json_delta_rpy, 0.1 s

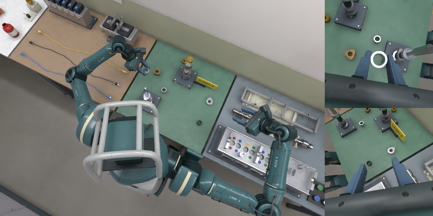R 387 -330 286, 24 65 -72, 94 -34 1, 52. L 421 177 209, 4 -57 -82, -100 -7 0, 31. Base. Camera 35 -111 1162, 24 12 -96, 45 -89 0

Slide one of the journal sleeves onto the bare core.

{"left": {"position": {"x": -17.5, "y": 1.3, "z": 13.2}, "rotation": {"roll": 0.0, "pitch": 0.0, "yaw": -2.7}, "grip": 0.22}}
